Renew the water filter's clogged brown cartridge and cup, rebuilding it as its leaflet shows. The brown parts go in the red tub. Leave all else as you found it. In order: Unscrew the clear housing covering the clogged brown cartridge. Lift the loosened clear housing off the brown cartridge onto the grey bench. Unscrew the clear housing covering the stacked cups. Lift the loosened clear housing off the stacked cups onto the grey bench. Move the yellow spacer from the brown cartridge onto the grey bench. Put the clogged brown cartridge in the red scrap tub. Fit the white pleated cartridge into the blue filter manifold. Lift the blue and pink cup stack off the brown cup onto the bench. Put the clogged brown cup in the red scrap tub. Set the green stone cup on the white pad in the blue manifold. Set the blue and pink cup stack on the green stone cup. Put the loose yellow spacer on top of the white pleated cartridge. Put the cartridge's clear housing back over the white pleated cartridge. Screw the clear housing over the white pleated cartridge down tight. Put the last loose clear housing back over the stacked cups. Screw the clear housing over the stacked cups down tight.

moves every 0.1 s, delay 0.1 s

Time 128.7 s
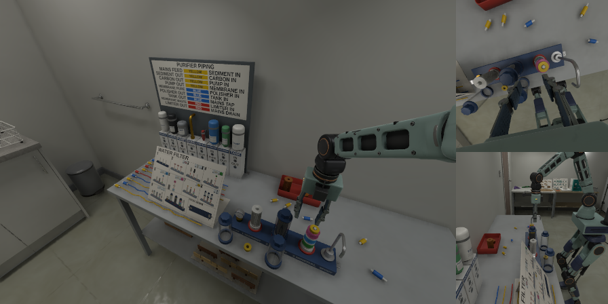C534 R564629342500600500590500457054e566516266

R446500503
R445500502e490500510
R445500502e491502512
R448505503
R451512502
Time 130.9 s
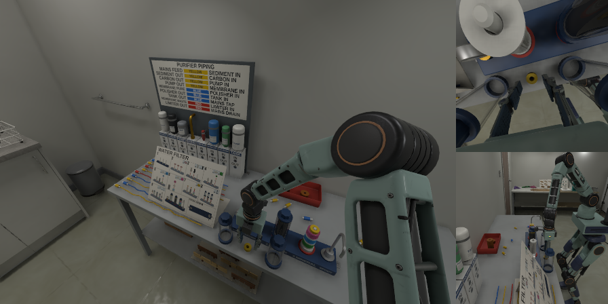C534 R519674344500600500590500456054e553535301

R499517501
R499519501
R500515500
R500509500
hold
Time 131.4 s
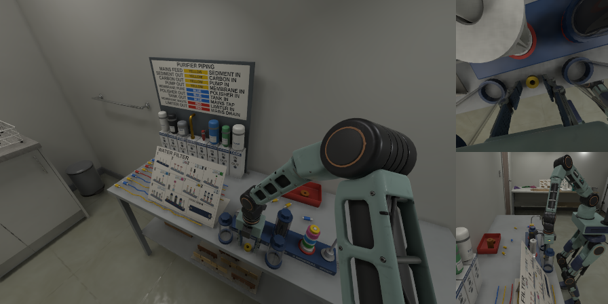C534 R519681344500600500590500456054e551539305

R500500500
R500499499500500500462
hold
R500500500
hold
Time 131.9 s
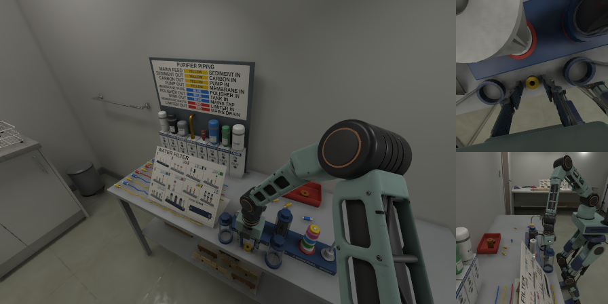C534 R519682344500600500590500456044e551540306

hold
hold
R500498500
R500489500
R500477500
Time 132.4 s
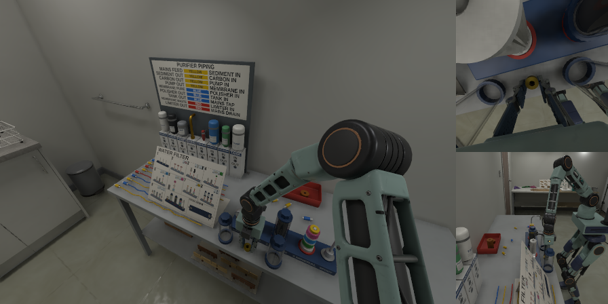C534 R519682344500600500590500456031e551540305

R500466500
R500460500e510480478
R500458500e510480477
R500457500e507481476
R500457501
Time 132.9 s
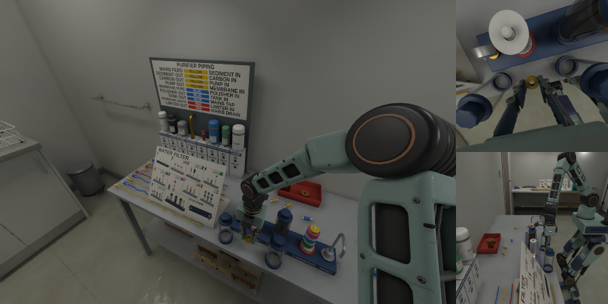C534 R519664344500600500590500456031e554530295

R502458504
R507463515
R512469526
R517479536
R519489540
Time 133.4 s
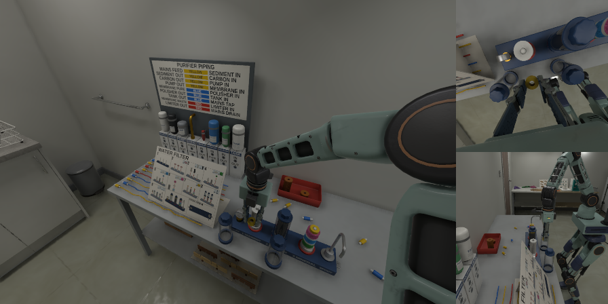C534 R522642350500600500590500457031e557524286

R516496533
R511498522
R506499512
R502500506
hold
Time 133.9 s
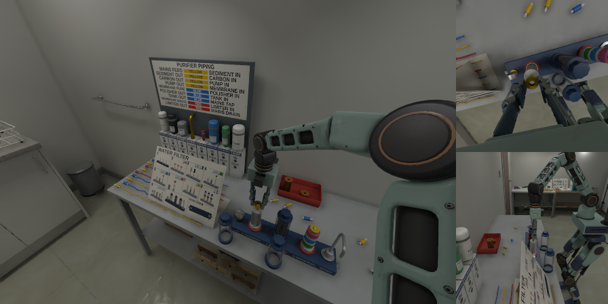C534 R529639365499600499590500457031e559529293

hold
hold
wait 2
R500504500
R500508500e504503503
R500508500
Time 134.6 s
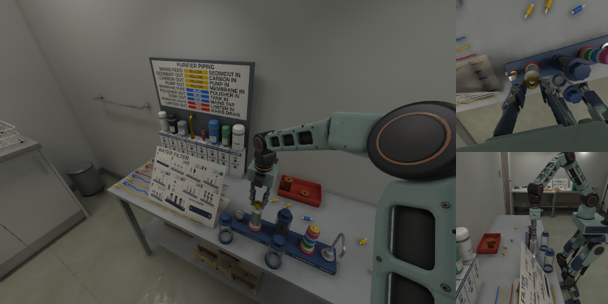C534 R529640366500600500590500457031e559530294

R501505500
R500504500
R500504500
R500503500
hold
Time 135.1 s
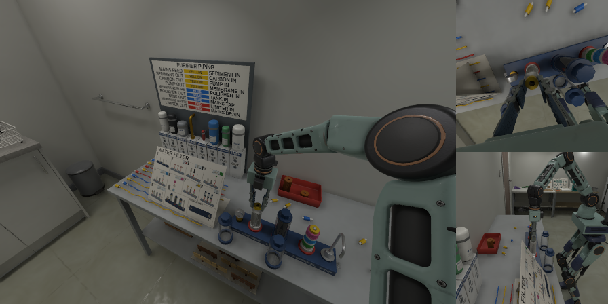C534 R529643366500600500590500456031e560531295

hold
hold
R500504500
R500508500
R500507500
hold
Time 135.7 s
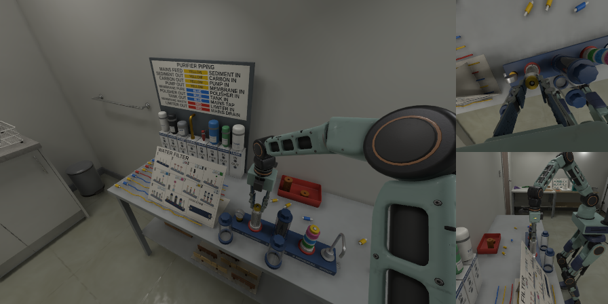C534 R529645366500600500590500457031e560532296

hold
R500500500500500500515
hold
hold
hold
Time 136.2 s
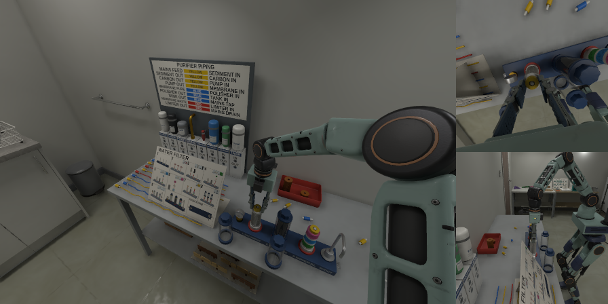C534 R529645366500600500590500457039e560532296

hold
hold
R500494500
R500483500
R496471499500500500512
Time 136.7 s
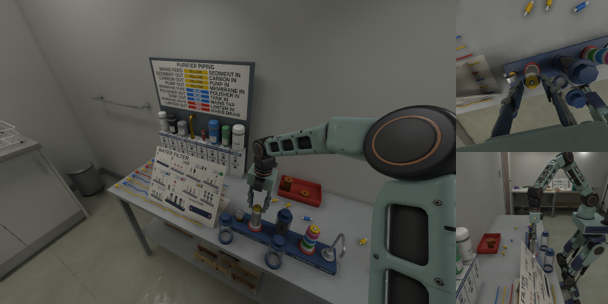C534 R529644365500600500590500457046e560532295

R490462497
R477467494
R463482489
R452495486e483497500
R450500485e482500503
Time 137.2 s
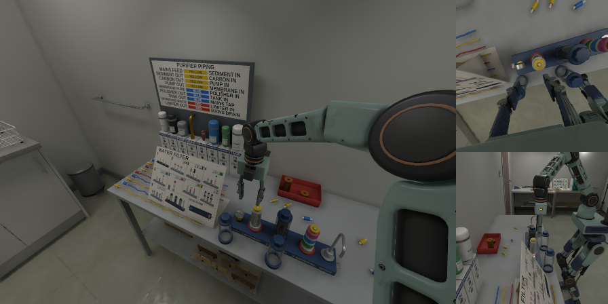C534 R517629362500600500590500457058e555526290

R453505487e482502506
R457514488
R470520492
R486521496
R497516499
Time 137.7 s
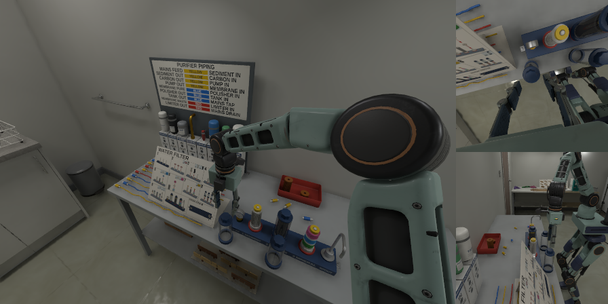C534 R496635356500600500590499457058e546527294

R500509500
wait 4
R500500500
hold
hold
R500510501
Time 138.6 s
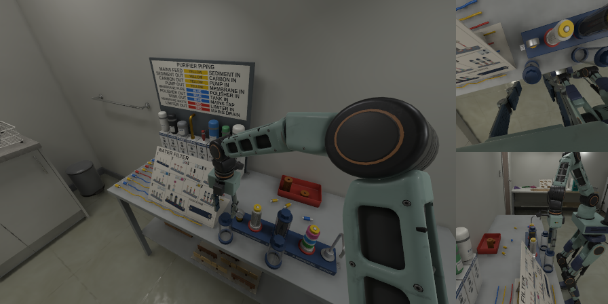C534 R495639356500600500590500457058e545529295

R500520501
R500523501
R500520500501500500464
R500511499
hold
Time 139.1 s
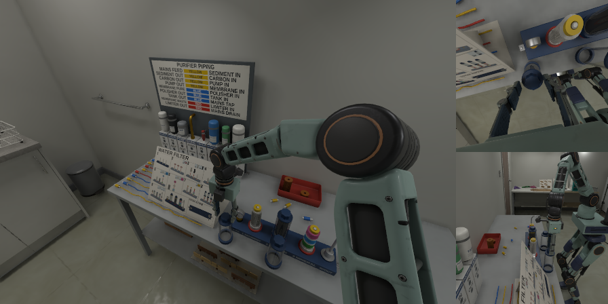C534 R495648356500600500590500457056e544532299

hold
hold
hold
R500498500
R500487500
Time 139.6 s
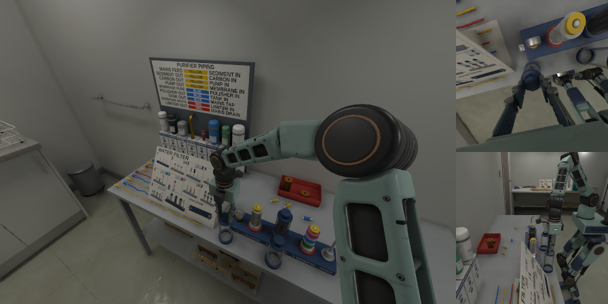C534 R495648356500600500590500457036e544532299

R500474500
R501463500500497500500e507490487
R502457501499491500500
R508454503499479500500
R513456503500466500500
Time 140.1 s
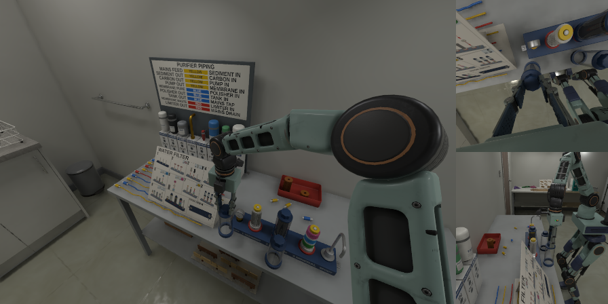C534 R496633356500600500593500462036e546527293

R516464504500457500500
R517470505500452499500
R518476505500450499500e520503500
R519479505500449499500
R519482505499448500500
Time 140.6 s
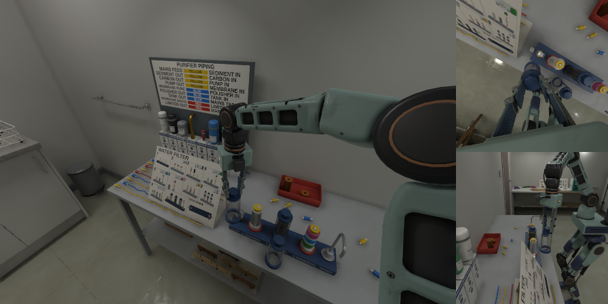C534 R504614358500600501592500540036e556525289

R518483505499448500500
R519484505500447499500e521509504
R519484505501447499500e521511505
R519485505500447500500
R518485506500448500500
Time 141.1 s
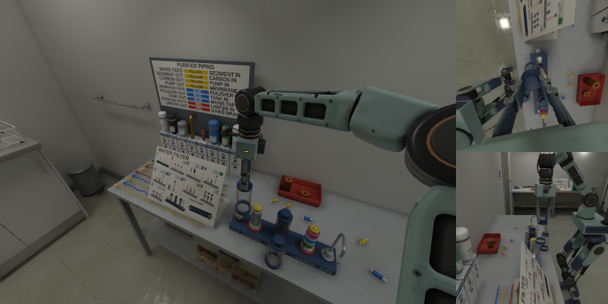C534 R514605361500600500516500599036e567530290

R518484506500447499500
R518484505500447499500e516513507
R517487504500447500500e517515508
R516492504500448500500e515515507
R512498504500447500500e513516508
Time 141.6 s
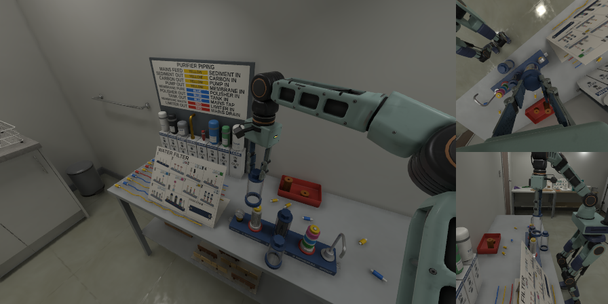C534 R524596364499600500426499567036e576537293

R509506503500449499500e512517509
R506518501500456499500e513518508
R502527500500466500500e513518507
R500528500500481500500e511515505
R500523501
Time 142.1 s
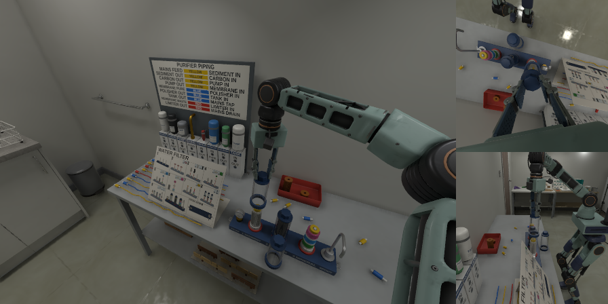C534 R529602365500600500401500487036e583546298

R500513500
R500506500
hold
hold
hold
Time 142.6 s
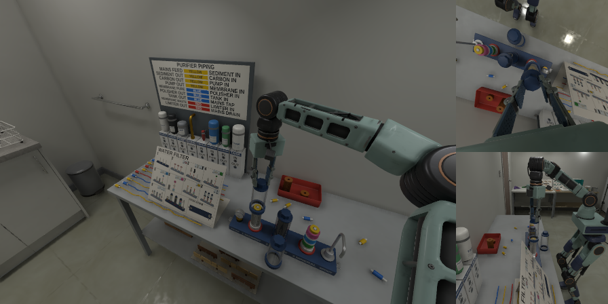C534 R529609366500600500402500482036e585549299

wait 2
R501501501
R503503501
R502505501
R501506500
R500505500
R500505500
